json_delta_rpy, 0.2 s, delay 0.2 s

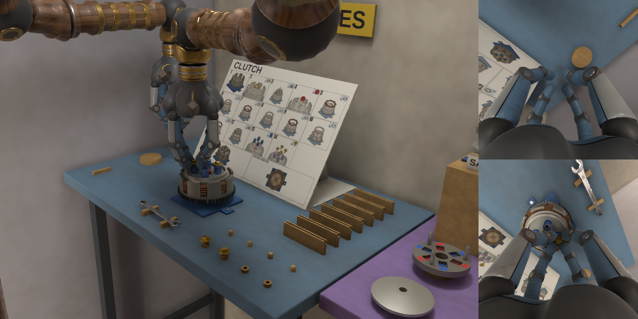R 502 404 924, 0 0 -100, -15 99 0, 17, tips 0 -19 180, 21 2 182, -1 18 180, -17 1 179. L 614 643 933, 0 0 -100, -100 6 0, 26, tips 0 23 179, 23 0 179, 0 -23 179, -23 0 179. Base. Camera -71 -396 1307, 62 70 -36, 75 -66 1

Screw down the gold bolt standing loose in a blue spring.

{"right": {"position": {"x": 0.2, "y": -0.8, "z": -0.9}, "rotation": {"roll": -0.2, "pitch": 0.0, "yaw": -21.7}, "grip": 0.01, "thumb": {"thumb_x": 0.0, "thumb_y": 1.2, "thumb_z": -0.9}, "index": {"index_x": -1.0, "index_y": -0.9, "index_z": 0.0}}, "left": {"position": {"x": -0.3, "y": -0.2, "z": 0.3}, "grip": 0.14}}
